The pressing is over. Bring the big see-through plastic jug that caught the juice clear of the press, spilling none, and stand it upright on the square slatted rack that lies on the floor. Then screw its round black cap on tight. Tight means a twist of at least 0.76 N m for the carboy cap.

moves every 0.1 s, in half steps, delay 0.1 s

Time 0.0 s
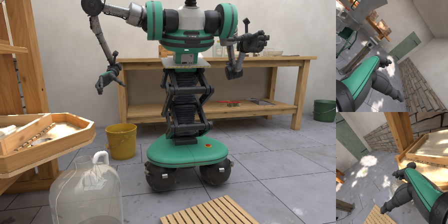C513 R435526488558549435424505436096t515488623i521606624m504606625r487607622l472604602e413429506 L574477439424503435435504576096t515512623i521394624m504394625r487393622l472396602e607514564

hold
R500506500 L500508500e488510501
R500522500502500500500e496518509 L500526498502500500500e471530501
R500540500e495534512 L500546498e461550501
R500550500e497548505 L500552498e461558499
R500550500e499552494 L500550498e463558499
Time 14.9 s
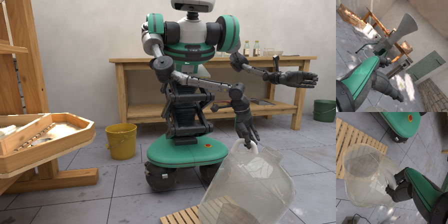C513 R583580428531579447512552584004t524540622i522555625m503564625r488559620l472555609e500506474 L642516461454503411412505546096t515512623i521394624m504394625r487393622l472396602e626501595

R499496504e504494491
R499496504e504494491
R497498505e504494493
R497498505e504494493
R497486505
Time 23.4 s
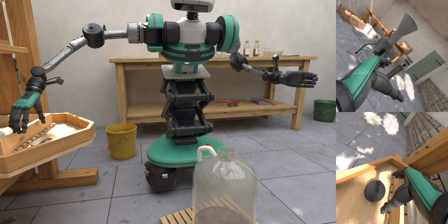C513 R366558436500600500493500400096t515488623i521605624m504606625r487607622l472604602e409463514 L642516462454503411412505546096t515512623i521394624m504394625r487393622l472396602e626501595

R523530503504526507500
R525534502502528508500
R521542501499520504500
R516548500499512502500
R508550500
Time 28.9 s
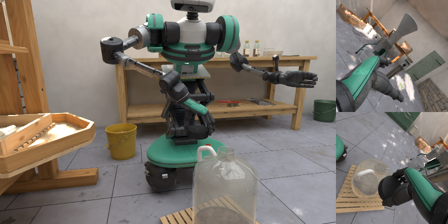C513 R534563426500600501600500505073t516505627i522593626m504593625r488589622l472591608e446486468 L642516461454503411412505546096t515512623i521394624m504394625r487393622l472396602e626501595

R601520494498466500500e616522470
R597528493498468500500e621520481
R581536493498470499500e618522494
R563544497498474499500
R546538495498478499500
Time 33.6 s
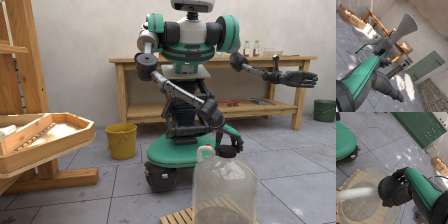C513 R564590440500600500598500521073t515504626i522592626m505593625r488589622l472591608e476503468 L642516462454503411412505546096t515512623i521394624m504394625r487393622l472396602e626501595

R499510513492582502500
R502510526505588503500
R502510516509612504500t504537496i498472498m500485500
R501508498504634501500t506541496i499476499m500487499r500494500
R502508489498638500500
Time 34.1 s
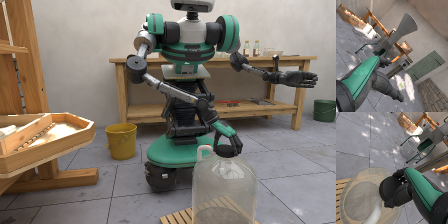C513 R564591442500600501587501450073t511503626i520591626m504592625r488589622l472591608e468507472 L642516461454503412412505547096t515512623i521394624m504394625r487393622l472396602e626501595

R502508489499624502500t505542496r500498500 L502500500
R502508491501612504500r500504500
R502506491501608504500 L500500498
R502508491501608504500r500500499 L500500500
R501508494501608504500r500494500
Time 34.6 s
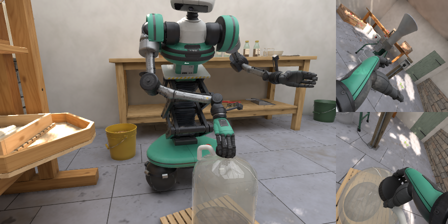C513 R565591441501600500488500401073t511503626i520591626m504592625r487589622l472591608e488526495 L642516462454503411412505546096t515512623i521394624m504394625r487393622l472396602e626501595

R501508494500608502500
R501508494502606501500r500502500
R498508492502602501500
R497508497502568501500
R494506501502530501500r500497500 L500500498
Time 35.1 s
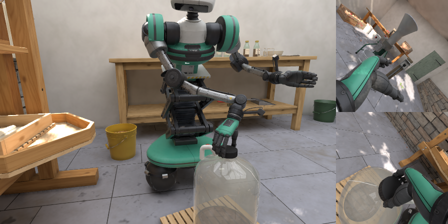C513 R566592440500600499418500443073t513503626i521591626m504592625r487589621l472591608e517516497 L642516462454503411412505546096t515512623i521394624m504394625r487393622l472396602e626501595

Rr500495500
Rr500498500
R500500500500500500500t501534498i499482500m500491500r500502500
R500498500t500513501i500493501m500496500r500501500
R500496500502500500500t500499500i501500500m500501500
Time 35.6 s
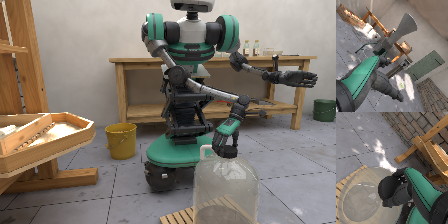C513 R566591440500600499416499446074t514503626i521592626m504593625r487588622l472591608e518516497 L642516462454503411412505546096t515512623i521394624m504394625r487393622l472396602e626501595

R498492500t500498500i500501500r500501500l500501500e494498491
R500488500502500500500t500499500i500501500m500501500r500502500l500502499e489500488
R500484500502492500500t499499500i500502500m500502500r500503500l500503499e477508489
R500484500502478500500t500496499i500505500m500506500r500506500l500505498e462516487
R500486500500446500500t501492498i500505500m500508500r500511500l500508497e423522469
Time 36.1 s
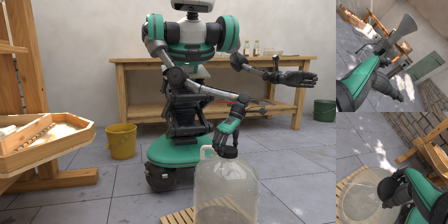C513 R566588440500600500420500440083t514499626i521596626m504597625r487591622l472594607e513517494 L642516462454503411412505546096t515512623i521394624m504394625r487393622l472396602e626501595

R499492504500414500500t501492498i500506500r500512500l500508496e388514445
R494500510502398500500t501495499e375504442
R494502508502394500500t501499500e381494453
R496500507502392500500
R497498505502392500500 L500500500
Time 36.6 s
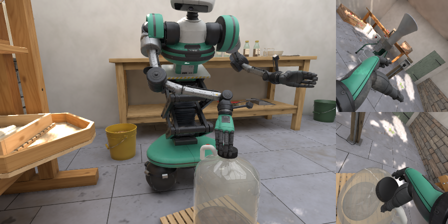C513 R565587441500600500495500400096t515492624i521602625m504602625r487603622l473600604e485518482 L642516462454503411412505546096t515512623i521394624m504394625r487393622l472396602e626501595

R497498503502394500500
R496498501501394498500t500499500
R496498499501392498500
R498496499501394498500e467428442
R497496497501414498500
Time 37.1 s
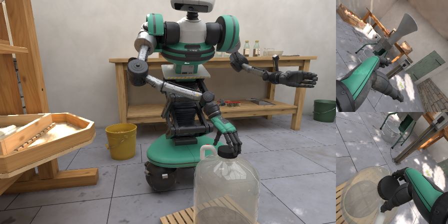C513 R564587442498600500579501439096t515491624i521603625m504603625r487603622l473600604e468506471 L642516462454503411412505546096t515512623i521394624m504394625r487393622l472396602e626501595

R497496495501436496500
R499498496501446498500
R499498496501450498500m500499500e527450467
R499498494500452498500e524470480
R501502494500452498500
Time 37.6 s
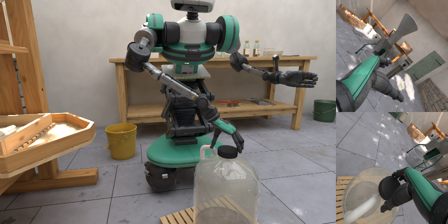C513 R564587441499600500598501482096t515491624i521603625m504603625r487603622l473601604e471494463 L642516462454503411412505546096t515512623i521394624m504394625r487393622l472396602e626501595

R501504496500452500500
R502504500500452500500e514544523
R502508500500458498500
R500514500500476498500e515534521
R500516500e510524514
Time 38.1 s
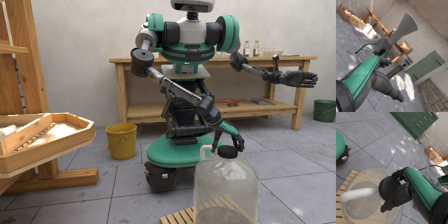C513 R564589441500600500597500522096t515491624i521602625m504602625r487603622l472601604e476501466 L642516462454503411412505546096t515512623i521394624m504394625r487393622l472396602e626501595

hold
hold
R500500500500500500500
Ri499499500
hold
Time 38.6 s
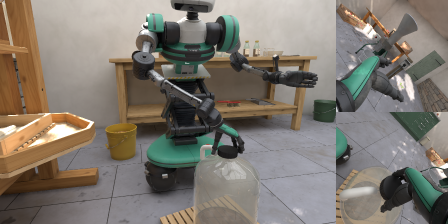C513 R564591441500600500597500523096t515491624i521602625m504602625r487603622l472601604e477502467 L642516462454503411412505546096t515512623i521394624m504394625r487393622l472396602e626501595

Rt500505500m500495500r500496500l500496502
Rt500511500m500489500r500490500l500491504
Rt500512500m500488500r500488500l500489504
Rt500511500m500500501r500488500l500489502
Rt500513500i500501500m500502500r500488500l500488500
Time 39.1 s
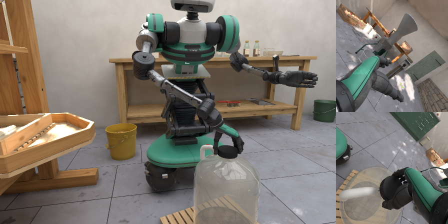C513 R564591441500600500597500523080t515504624i521602625m504597625r487591622l473587610e477502467 L642516462454503411412505546096t515512623i521394624m504394625r487393622l472396602e626501595

Rt500514500r500501500
R498502499t500505500i500496501m500498500r501504500l499507499
R500506500t501522498i500485503m500492500r501502500l500515498
R500510500t502538492i500476503m500487500r501496500l500513498
R500512500t503546488i499475503m500485500r500494500
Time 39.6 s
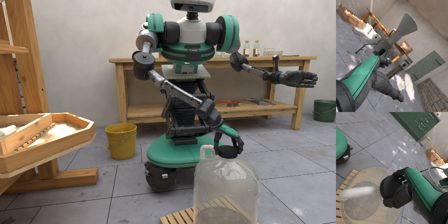C513 R564591441500600500597500523073t516509624i522598626m504597625r488593622l472594607e477503468 L642516462454503411412505546096t515512623i521394624m504394625r487393622l472396602e626501595

R500512500i499478502r500498500
Rt503546486i498477501m501484499r500495500l500498501
hold
Ri498478501l500498501 L500500498
R498510500t502546487i498479501r501498500l500498501
hold
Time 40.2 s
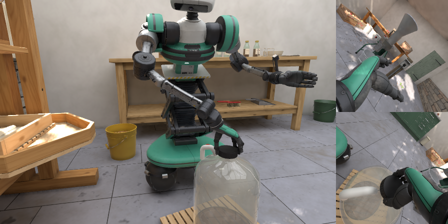C513 R564591441500600500597500523071t517510624i522596626m504597625r487592621l472593608e477503468 L642516462454503411412505546096t515512623i521394624m504394625r487393622l472396602e626501595

R500510500500514500500
R498510500500544502500r500496501l500501499
R498512500498566500500
R497512505498572499500
R499510504502580500500r501494500
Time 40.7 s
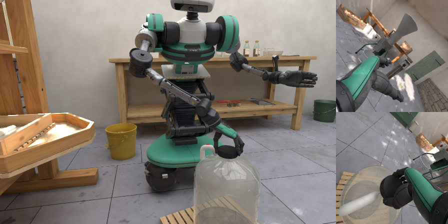C513 R564591441499600498599500485071t517510624i522596626m504597625r487592622l473590609e472499466 L642516462454503411412505546096t515512623i521394624m504394625r487393622l472396602e626501595

R500510502504588499500 L501500498
R500510498501588498500
R497512497498578500500
R497512497499570502500
R495512497498568500500
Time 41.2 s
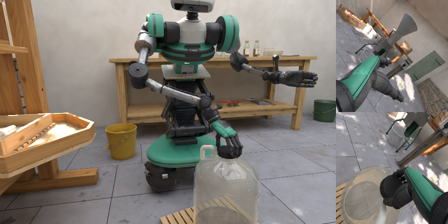C513 R565592442500600501566500425072t516510624i522596626m504597625r487592621l473590609e471516481 L642516462454503411412505546096t515512623i521394624m504394625r487393622l472396602e626501595

R493514496498570500500
R493514496499570502500r501496500
R493514496499568502500
R491514496499568502500
R491514498500564502500i496480501m499482500r500492501
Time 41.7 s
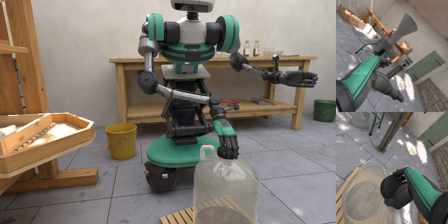C513 R566592441501600500519500402071t511511624i523596626m505598625r488594621l473590609e479523490 L642516462454503411412505546096t515512623i521394624m504394625r487393622l472396602e626501595

R492516500500550502500t511545488
R494514501500536502500t516545488
R492514502500530502500t518545488r500490501
R500500500500492500500t520545487 L500500498
hold
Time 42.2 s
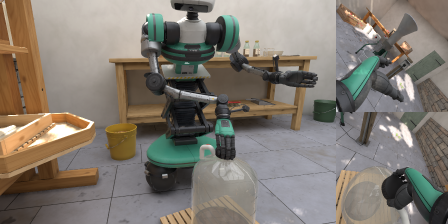C513 R565592441499600500493500400071t508511624i523596626m505599625r488595622l473590609e487525494 L642516462454503411412505546096t515512623i521394624m504394625r487393622l472396602e626501595

Rt519546486i495481501r500492501
R504502501
R502502500 L500500500
hold
R500502500t508546486i497479501r501495500 L498500500
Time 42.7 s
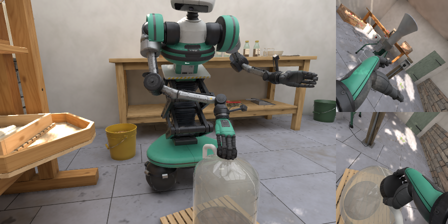C513 R566592441500600500498500400071t518511624i521597626m504597625r487592622l473590609e486525493 L642516462454503411412505546096t515512623i521394624m504394625r487393622l472396602e626501595

hold
Rt504529495i498487502m500490500r501497500l500502499
R498498499500502500500t501505500i500498500m500498500r500499500l500501500
R498496499500500500500t500499500i500501500m500501500r500501500
R498494499t500499500i500501500m500501500r500502500l500502499
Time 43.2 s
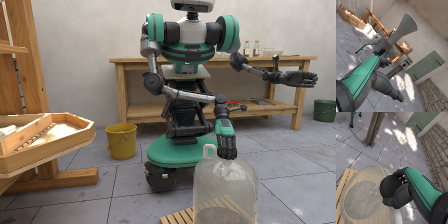C513 R565592441500600501498501400074t519509624i522597625m504598625r487592622l473590609e486525493 L642516462454503411412505546096t515512623i521394624m504394625r487393622l472396602e626501596

R500490500t500499499i499502500m500502500r500503500l500502499
R500484500i499502500m500503500r500503500l500503499
R500476500t499494499i500506499m500507500r500508500l499507498 L500500500
R498458500t498483499r500509500l499509496
R491444498498498500500t497480498r500508500l499508496e478494487
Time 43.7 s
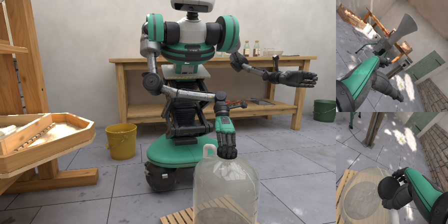C513 R565586440500600500497500400090t518499623i521605624m504605625r487601622l473597606e485525493 L642516462454503411412505546096t515512623i521394624m504394625r487393622l472396602e626501595

R471438491496496501500t498488500i500501500r500505499e459490483
R453444485494488501500t499497500
R444456481488478503500t499502501
R440466482482470502500
R433470479480468503500r501499500
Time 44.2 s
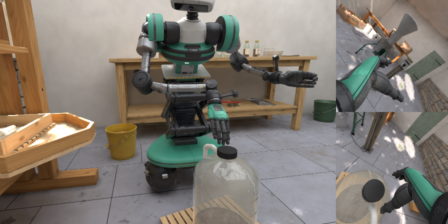C513 R555573437499600493509493401096t515489623i521605624m504606625r487606621l472602604e473522490 L642516462454503411412505546096t515512623i521394624m504394625r487393622l472396602e626501595

R424470477480468503500e398464494
R418470475480468503500r500499500e394454497
R415470473480468503500i500499500m500499500e396446505
R417470473480468503500e402440512
R417468473480468503500
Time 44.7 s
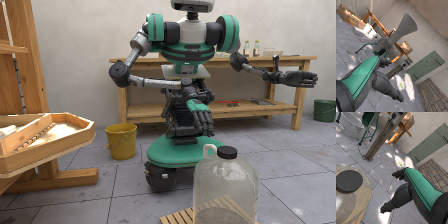C513 R535565429501596474538475411096t515489623i521602625m504605625r487605621l472602604e446513490 L642516462454503411412505546096t515512623i521394624m504394625r487393622l472396602e626501595

R415470473480468503500
R417470473482470502500
R424472475482472502500
R433476479484474502500
R446482482488480501500
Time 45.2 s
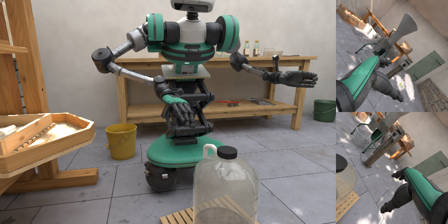C513 R514557422508590458561462430096t515489623i521600626m504605625r487605621l472602604e425495495 L642516462454503411412505546096t515512623i521394624m504394625r487393622l472396602e626501595

R462488487492486500500
R480494495
hold
hold
hold
